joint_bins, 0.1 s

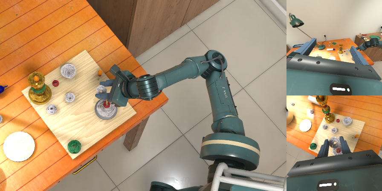R joints 46 72 -27 124 -121 84 46, 486 -355 185, 67 -7 -74, -10 -99 0, 35. L joints 82 36 -24 120 -109 71 11, 435 83 494, 67 -74 -7, -73 -62 -29, 110. Torso joints 253. Base. Camera 410 213 1687, -4 -36 -93, -97 -19 12

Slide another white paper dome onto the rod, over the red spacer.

126 131 129 130 129 127 130 75 128 128 128 128 128 128 128 255 128 128 128 128
